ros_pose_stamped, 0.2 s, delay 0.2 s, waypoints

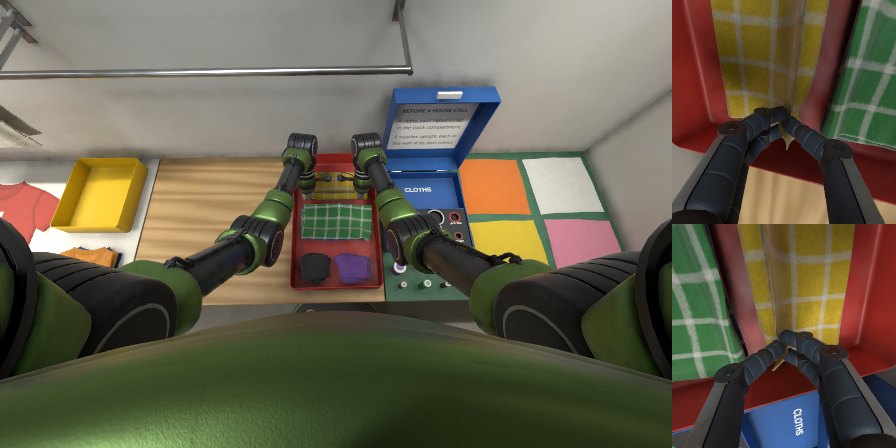R 573 -88 59, 23 0 -97, 97 0 23, 0, tips 0 -7 146, 12 4 148, -12 5 148. L 571 100 58, 22 1 -97, -97 -1 -22, 0, tips 0 6 146, 12 -5 147, -12 -5 148. Base. Head 0 69. Camera 90 0 944, 36 0 -93, 0 -100 0
right_pose: {position: {x: 0.5732, y: -0.0882, z: 0.0587}, orientation: {x: 0.701, y: 0.704, z: 0.081, w: 0.080}}
right_gripper: {position: 0.0000}
right_thumb: {thumb_x: 0.0000, thumb_y: -0.0072, thumb_z: 0.1463}
right_index: {index_x: 0.0115, index_y: 0.0043, index_z: 0.1476}
right_middle: {middle_x: -0.0115, middle_y: 0.0045, middle_z: 0.1476}
left_pose: {position: {x: 0.5712, y: 0.0995, z: 0.0577}, orientation: {x: -0.706, y: 0.700, z: -0.077, w: 0.081}}
left_gripper: {position: 0.0000}
left_thumb: {thumb_x: 0.0000, thumb_y: 0.0064, thumb_z: 0.1459}
left_index: {index_x: 0.0115, index_y: -0.0050, index_z: 0.1472}
left_middle: {middle_x: -0.0115, middle_y: -0.0054, middle_z: 0.1476}
base: {forward: 0.0000, left: 0.0000, turn_left: 0.000}
head: {pan: 0.001, tilt: 1.199}

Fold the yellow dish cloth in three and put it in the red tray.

right_pose: {position: {x: 0.5892, y: -0.0882, z: 0.0787}, orientation: {x: 0.696, y: 0.699, z: 0.117, w: 0.116}}
right_gripper: {position: 0.0006}
right_thumb: {thumb_x: 0.0000, thumb_y: 0.0126, thumb_z: 0.1365}
right_index: {index_x: 0.0115, index_y: -0.0122, index_z: 0.1398}
right_middle: {middle_x: -0.0115, middle_y: -0.0114, middle_z: 0.1399}
left_pose: {position: {x: 0.5872, y: 0.0995, z: 0.0757}, orientation: {x: -0.701, y: 0.695, z: -0.113, w: 0.116}}
left_thumb: {thumb_x: 0.0000, thumb_y: -0.0125, thumb_z: 0.1359}
left_index: {index_x: 0.0115, index_y: 0.0107, index_z: 0.1394}
left_middle: {middle_x: -0.0115, middle_y: 0.0112, middle_z: 0.1397}
base: {forward: -0.0002, left: 0.0004, turn_left: 0.000}
head: {pan: 0.002, tilt: 1.197}
